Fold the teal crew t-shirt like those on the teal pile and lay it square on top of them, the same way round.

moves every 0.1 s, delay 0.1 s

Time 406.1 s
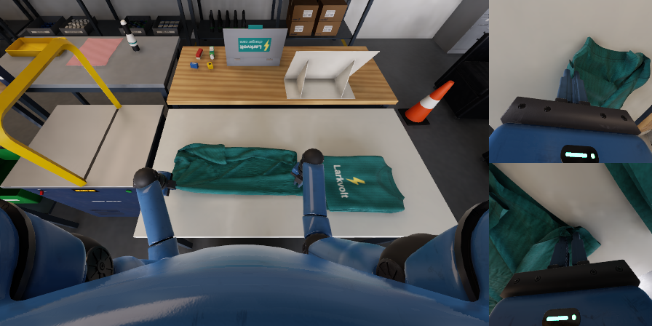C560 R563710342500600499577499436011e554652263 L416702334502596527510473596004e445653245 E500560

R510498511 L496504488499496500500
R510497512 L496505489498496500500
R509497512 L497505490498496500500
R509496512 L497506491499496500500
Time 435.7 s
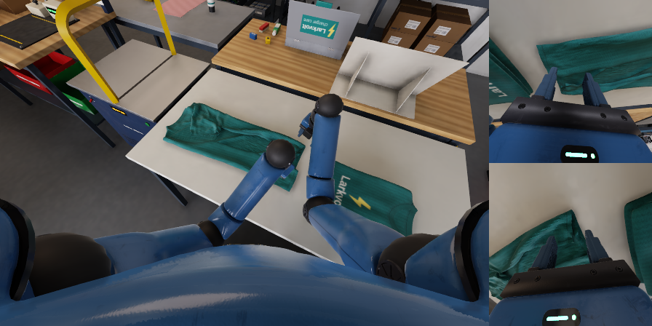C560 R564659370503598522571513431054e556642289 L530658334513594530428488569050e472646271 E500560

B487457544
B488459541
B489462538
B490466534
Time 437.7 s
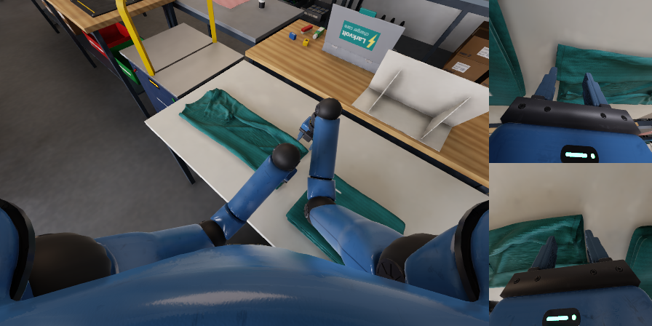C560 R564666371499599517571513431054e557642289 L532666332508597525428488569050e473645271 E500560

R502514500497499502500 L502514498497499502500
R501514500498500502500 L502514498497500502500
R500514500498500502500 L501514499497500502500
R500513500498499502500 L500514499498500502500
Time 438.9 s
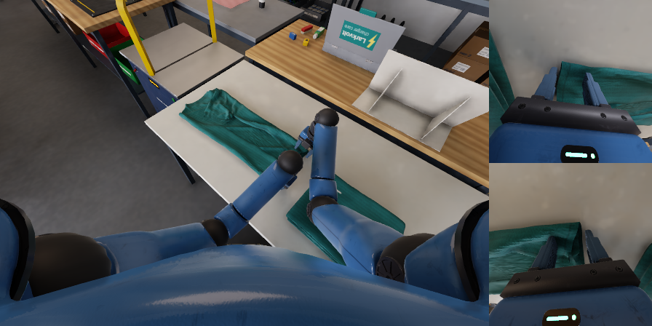C560 R565682370491599508572512431054e559642289 L533682331499599516428488569050e474644272 E500560

hold
hold
R500501500 L500501500
R500502500 L500502500
R499503500 L499502500
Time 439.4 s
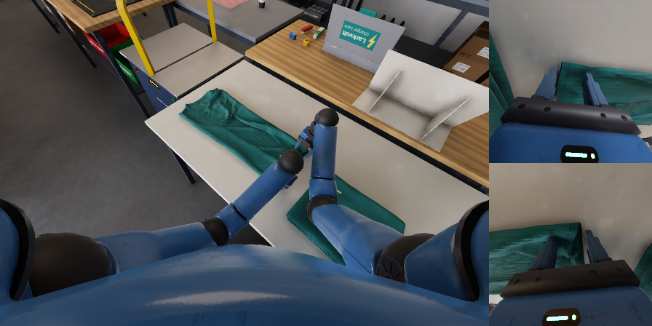C560 R565682371491599508572512431054e559642289 L533682331498599516428488569050e475644272 E500560

R499503500 L499502500
R500503500 L500503500
R500502500 L500503500
R500502500 L500503501
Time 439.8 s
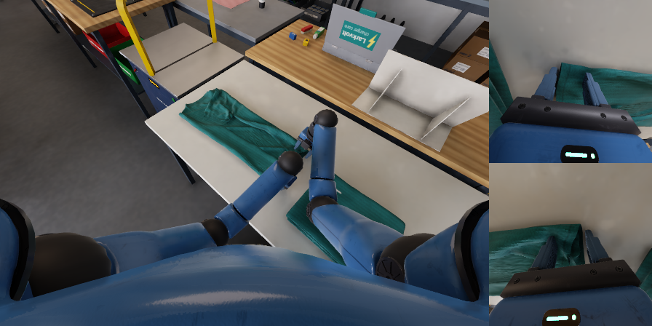C560 R565684371491599508572512431054e559642289 L533683331498599516428488569050e475644272 E500560

R500503500
R500504500 L500503501500500500500
hold
hold
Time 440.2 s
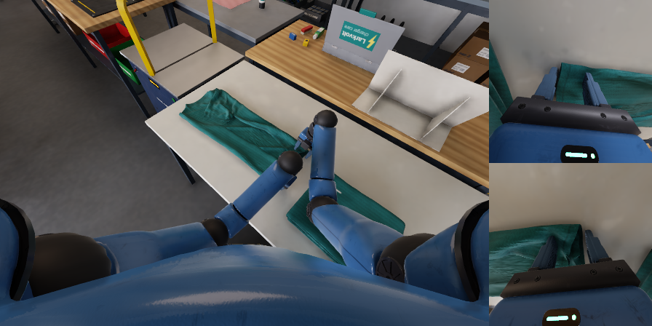C560 R565684371492599508572512431054e559642289 L533684332499599516428488569050e475644272 E500560

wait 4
L500504501
hold
L500503501
hold
hold
R500503500500500500497 L500503501501500500497
R500503500500500501500
hold
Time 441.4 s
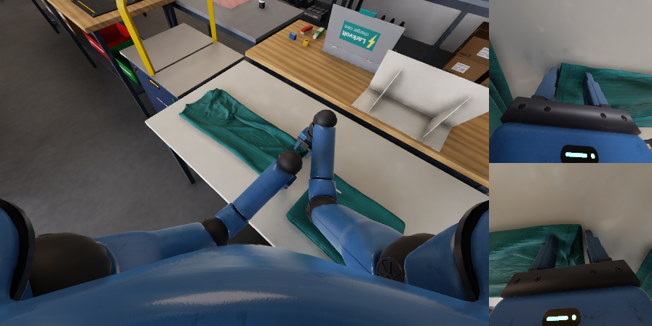C560 R565684371492599508572511431054e559642289 L533683332499599516428489569050e475644272 E500560

R499503500501500501500 L500503501501500501500
hold
R499503501501500501497 L499503501501500501497
R498504501 L499503502
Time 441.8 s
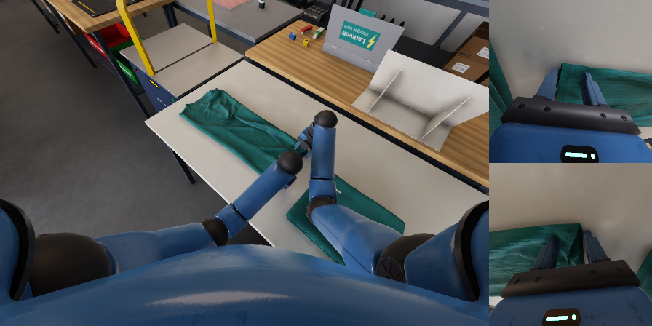C560 R565684371491599509572512431048e558642289 L533684332499599516429488569044e474644272 E500560

R498504502501500501497 L498503502501500501497
R498504502501500502500
R498503502501500502497 L498504502501500502497
R498504503
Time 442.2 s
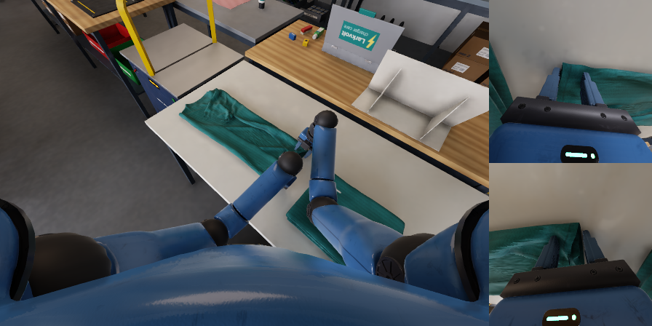C560 R565684371490599509571513431043e559643289 L533684332498599517429487569038e474644272 E500560

R498504503501500502497 L498504503501500501497
R497504503502500502500 L497504503502500502500
R497504503502500502497 L497503503502500502497
L497504503
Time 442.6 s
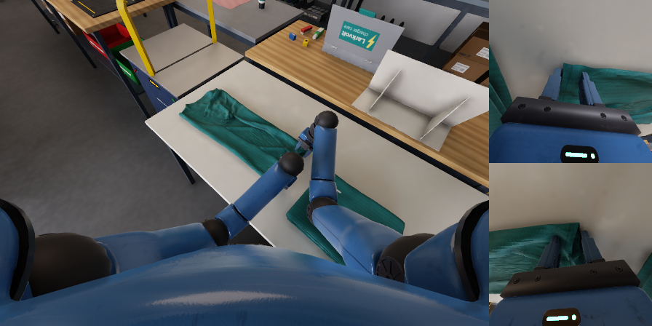C560 R565684372489599511571515431039e559643289 L532683333496598518429485569034e475644273 E500560

R497504503501500502497 L498504503501500502497
R497504503502500502500 L497504504502500502500
R497504503502500502497 L497504504502500502497
R497504503502500502500 L497504504502500502500
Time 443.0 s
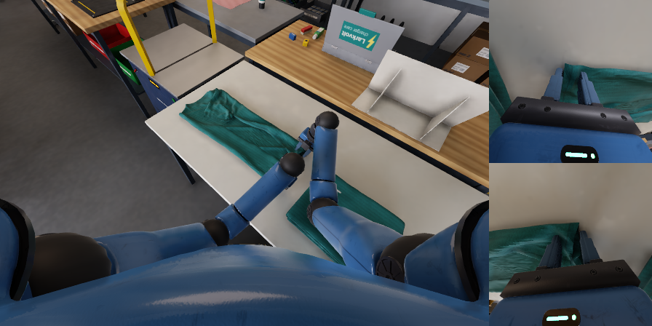C560 R564684372488599512571517432034e559643289 L532683333495598520429483568029e475644272 E500560

R497504503502500502497 L498504503502500502497
R497505503502500503500 L497504503502500502500
R497505503502500503497 L498503503502500502497
R497505503502500503500 L497504503502500503500
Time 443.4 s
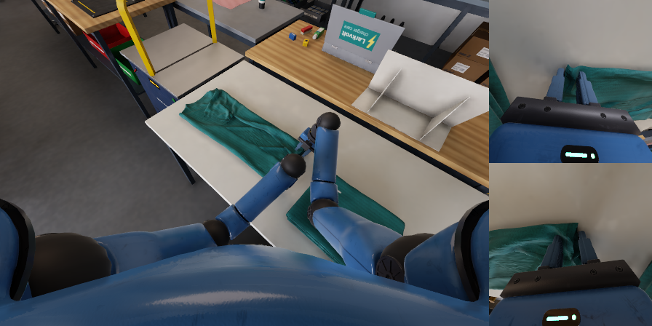C560 R564684372486598514570520432030e559643288 L532683333493597521429480568023e475644272 E500560

R497504503503500503497 L498504503502500503497
R497504503503500503500 L498504504503500503500
R497504503503500503497 L498503504503500502497
L498503504502500502500
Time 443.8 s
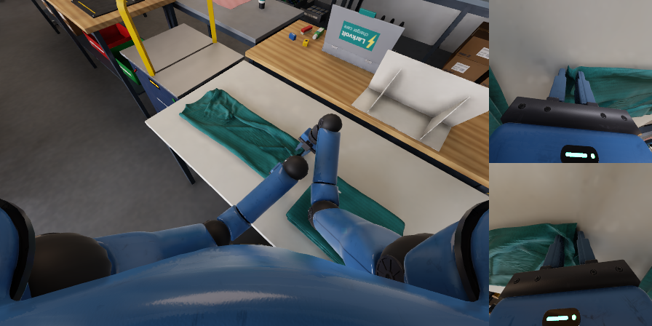C560 R564684372483597517570524433025e559644287 L532683333490596524430476567018e476644272 E500560

R498504503501500502497 L498503503502500501497
hold
R498504503501500501497 L498503503500500501497
L498503503500500501500
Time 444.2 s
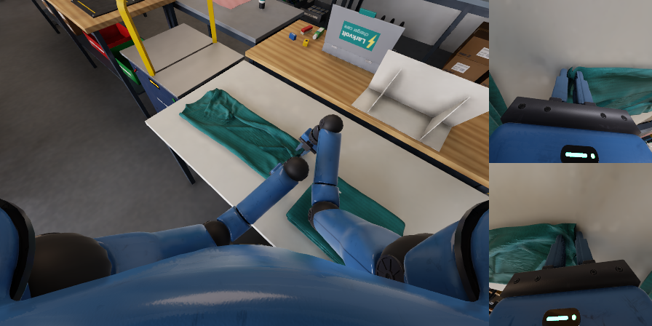C560 R564684373481597518569526433020e560644286 L531683333489596526430474567013e476644271 E500560

R498504502500499500497 L499503502500500500497
hold
R499503502500500501497 L500503502500500500497
hold
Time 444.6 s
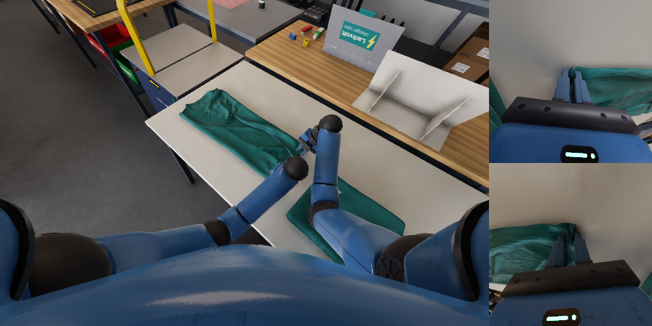C560 R564684373482597518570526433015e560644286 L531684333488596525430474567006e476644271 E500560

R499503501501500500497
hold
R500503501500500500497
hold
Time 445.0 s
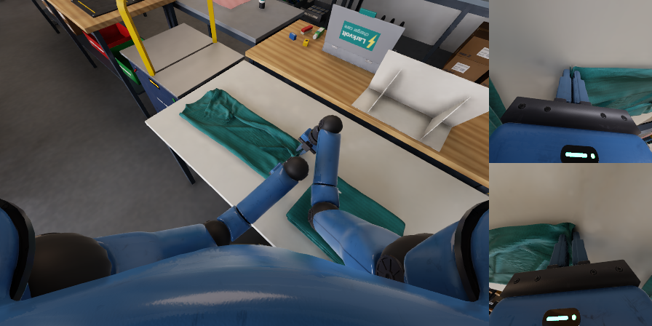C560 R563684373481596519569526433010e560644285 L531684333488596525430474567007e476644271 E500560

R500503501499500501497
R500503500499500500495
L500502501
hold
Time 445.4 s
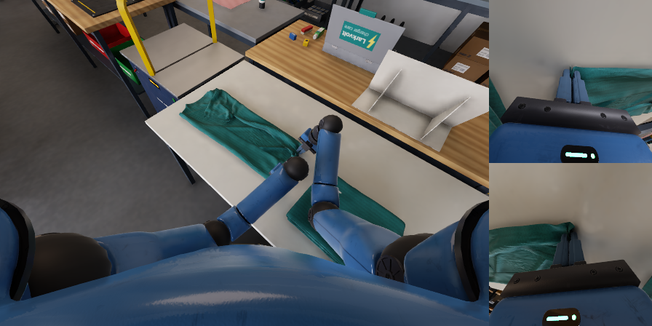C560 R563684373481596519569526433005e560644285 L531684333488596525430474567007e476644271 E500560

hold
hold
R501504500500500500490
hold
R500504500499500500500
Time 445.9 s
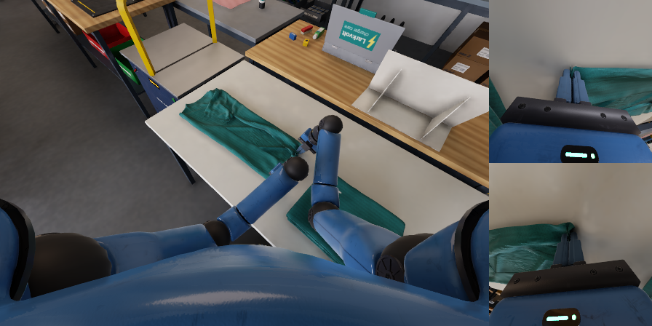C560 R563684373481596519569527433004e560644285 L531684333488596525430474567007e476644271 E500560

hold
hold
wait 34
R501497500500500498500 L500496502501500499500
R501490500500500497500 L499489503502501497500
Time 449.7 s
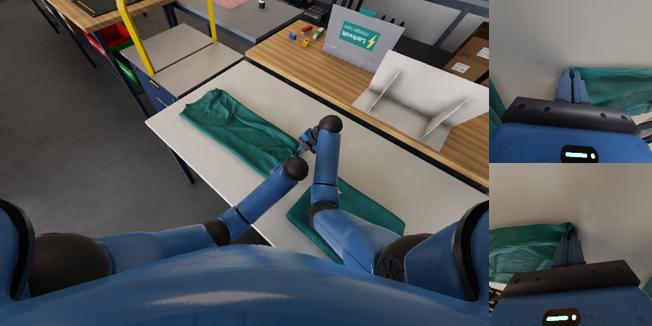C560 R563684373481596519569527433004e560644285 L531684333488596526430474567007e476644271 E500560

R500485501501500497500 L498484502503501496495
R500481501503501496500 L498481501503501496500
R499479501503501496500 L497479502503502496500
R498479501503501496500 L497479502503502496500
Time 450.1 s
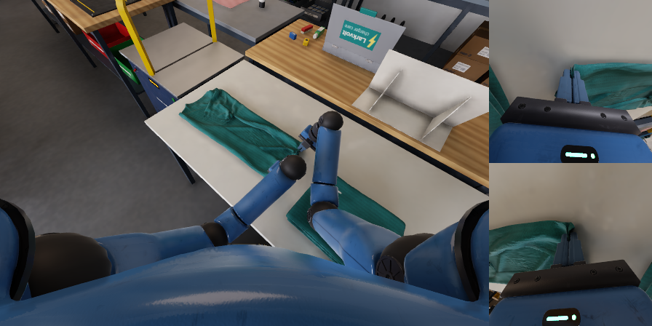C560 R563678372486597521570525433004e559644285 L530677334494595529430475567006e474645269 E500560

R498479502503501496500 L496480503503501496500
R498478503503502496500 L495479504503501496500
R497477504503502495500 L494478505504501496500
R495477505503501495500 L494477505504501495500
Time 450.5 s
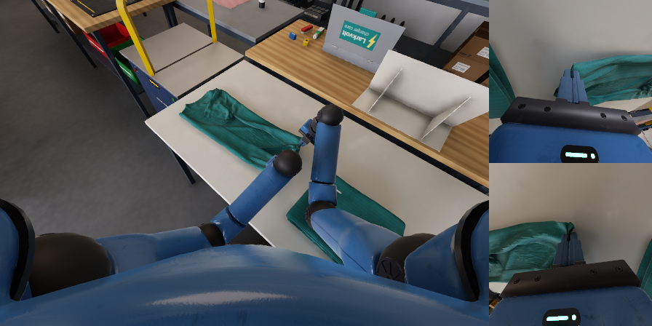C560 R563668374493596526570523433004e557644286 L528668335501594534430476567004e472646269 E500560

R494478505503501496500 L493477506504501495500
R494479505503501496500 L492478507503502495500
R494479506503501495500 L492479507503502495500
R493480507503501495500 L492480506503501495500
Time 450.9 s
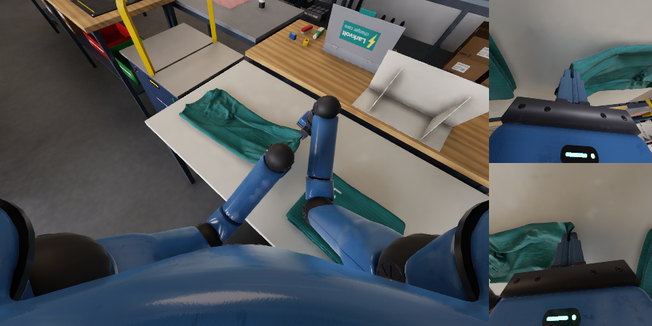C560 R560658376500595530570522432004e555642289 L525658338509592539430478568004e470646270 E500560

R493481507502501495500 L491482507502500495500
R492482507501501495500 L491483507501501495500
R492483507501501495500 L491484508501501495500
R492485507501500495500 L491485508501500495500
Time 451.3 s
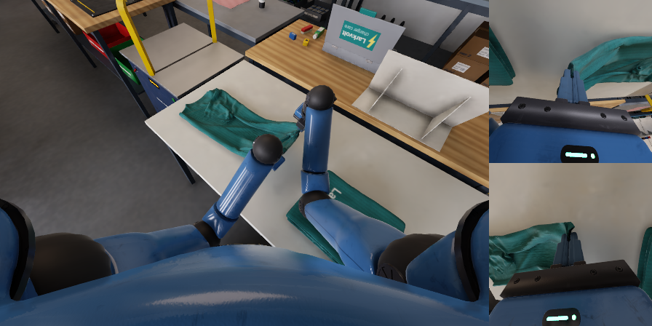C560 R557650379508594533571518432004e552640294 L521649341517589542429482568004e468646271 E500560

R493487507501500495500 L491486508501500496500
R493489506501501496500 L492488507501500496500
R496493503 L496493503
R498498500500500499500
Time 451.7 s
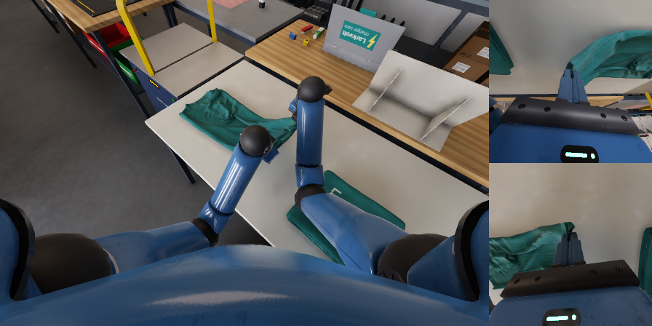C560 R554644382515593534571514431004e549637298 L518643345523587543428485568004e467646274 E500560

R500500500
L500500500
hold
hold
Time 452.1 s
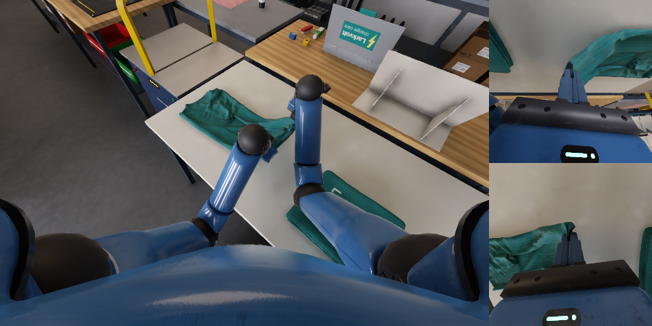C560 R553643382515593534572514431004e548637298 L517643345523587543428486568004e467646274 E500560

hold
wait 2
B501501500
B505505500
B509510500
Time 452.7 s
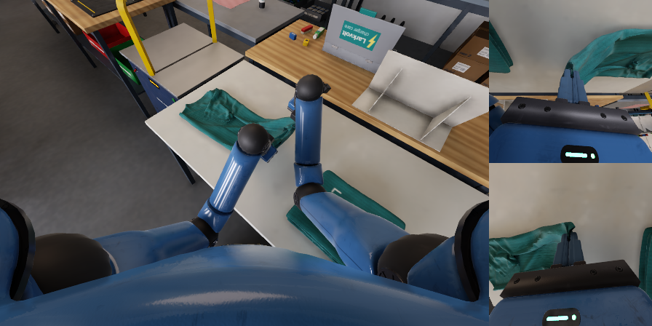C560 R553643382515593535572514431004e548637298 L517643345523587543428486568004e467646274 E500560

B514514500
B518518500
B522523500
B525527500
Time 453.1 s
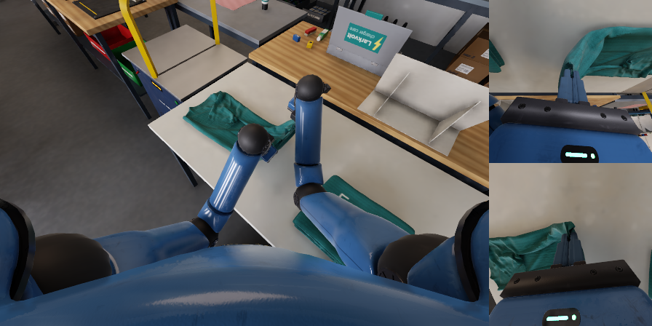C560 R553643382515593535572514431004e550637297 L517643345523587543428486568004e468646273 E500560

B528529500
B530531500
B532534500
B534536500
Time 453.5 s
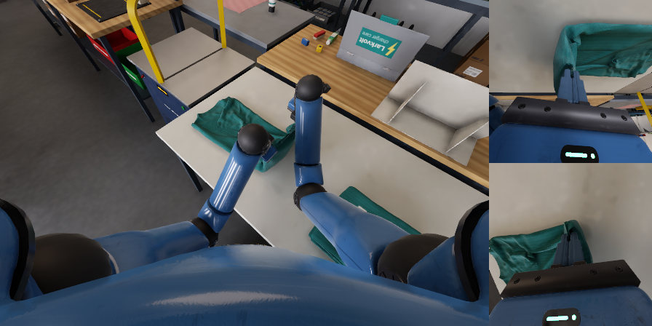C560 R553643382515593535572514431004e550637296 L517643345523587543428486568004e468646272 E500560

B535537500
B536537500
B536537500
B535536500
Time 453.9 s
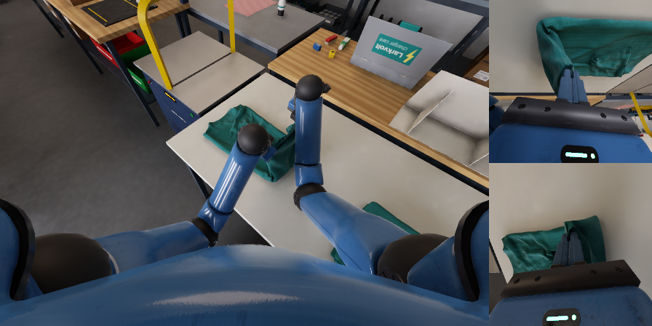C560 R553643382516593534572514431004e551637296 L517643345523587543428486568004e469646272 E500560

B534536500
B533534500
R500499499 B531532500
B528529500
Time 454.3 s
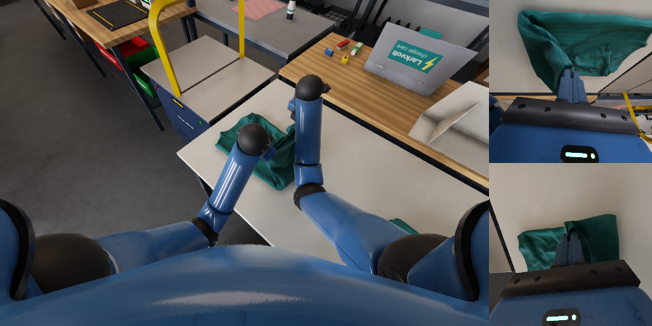C560 R553643382516593534572513431004e551637296 L517643345523587543428486568004e469646272 E500560

B525526500
B522523500
B518519500
B514515500
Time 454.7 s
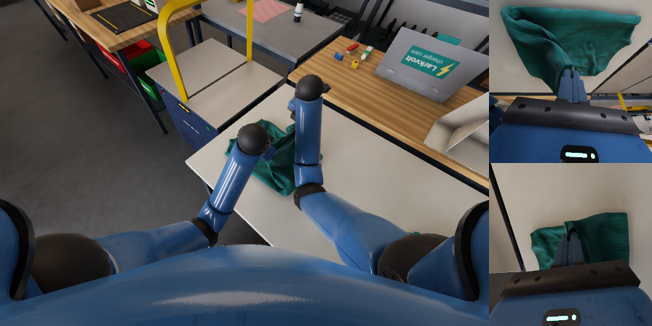C560 R553644382516593534572513431004e550637297 L517643345523587543428486568004e468646272 E500560

B510510500
B506506500
hold
hold
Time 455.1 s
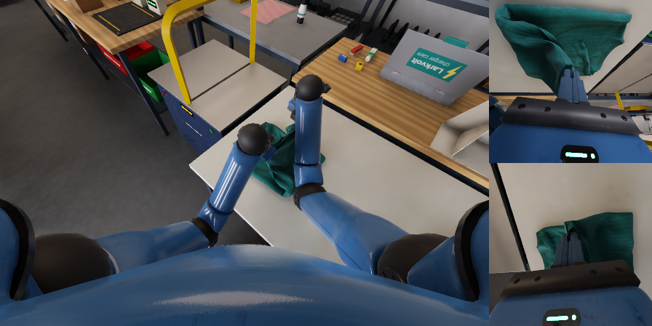C560 R553644382516593534572513431004e549637297 L517643345523587543428486568004e467646273 E500560

hold
hold
hold
hold
